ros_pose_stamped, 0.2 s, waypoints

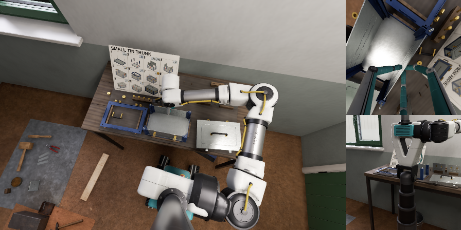R 423 148 106, 1 3 -100, 99 13 1, 6, tips 0 -10 199, 6 5 199, -8 5 198. Base. Camera 44 13 1049, 34 11 -93, 29 -96 0
pose: {position: {x: 0.4226, y: 0.1484, z: 0.1063}, orientation: {x: -0.660, y: -0.751, z: -0.013, w: 0.006}}
gripper: {position: 0.0060}
thumb: {thumb_x: 0.0000, thumb_y: -0.0103, thumb_z: 0.1988}
index: {index_x: 0.0061, index_y: 0.0054, index_z: 0.1995}
middle: {middle_x: -0.0083, middle_y: 0.0053, middle_z: 0.1985}
base: {forward: 0.0000, left: 0.0000, turn_left: 0.000}

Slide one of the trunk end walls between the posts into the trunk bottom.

pose: {position: {x: 0.4225, y: 0.1488, z: 0.1063}, orientation: {x: -0.663, y: -0.749, z: -0.007, w: 0.004}}
gripper: {position: 0.0267}
thumb: {thumb_x: 0.0000, thumb_y: -0.0198, thumb_z: 0.1999}
index: {index_x: 0.0167, index_y: 0.0100, index_z: 0.1994}
middle: {middle_x: -0.0171, middle_y: 0.0101, middle_z: 0.1996}
base: {forward: 0.0003, left: 0.0006, turn_left: 0.000}
